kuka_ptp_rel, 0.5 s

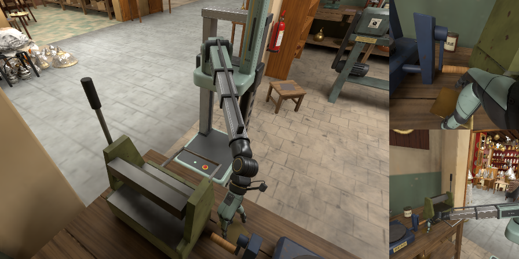R joints -37 79 158 207 -29 -45 80, 789 493 19, 14 35 -93, 93 -36 0, 56, tips 15 -2 124, 15 95 126, 6 44 74, -10 40 66. Torso joints 655. Camera 1136 544 781, -63 -41 -66, -54 84 0

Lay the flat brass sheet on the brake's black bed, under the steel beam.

PTP_REL {A1 0.19, A2 -0.53, A3 0.3, A4 0.2, A5 -0.12, A6 0.53, A7 0.12}
GRIP(58.0)
